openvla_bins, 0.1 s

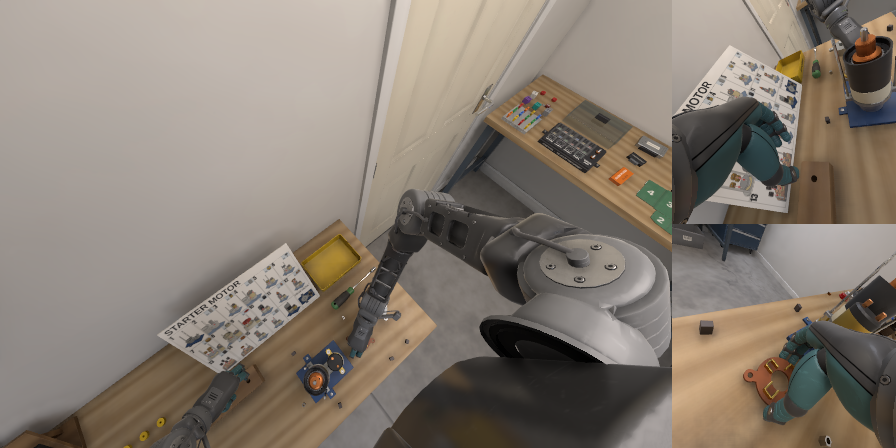R 86 414 924, -1 44 90, -43 81 -40, 69, tips 15 1 124, 24 85 125, 6 84 125, -10 40 66. L -275 455 728, 0 42 91, -37 84 -39, 38, tips 15 -20 124, 23 -73 125, 6 -73 125, -10 -40 66. Base. Camera 1026, 0 -43 -90

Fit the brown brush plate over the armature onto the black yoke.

128 128 128 128 128 128 142 128 135 128 128 125 128 128 128 128 128 128 127 128 128 128 128 128 128 100 128 128 128 128 128 128 128 128 128 128 128 128 128 128 128
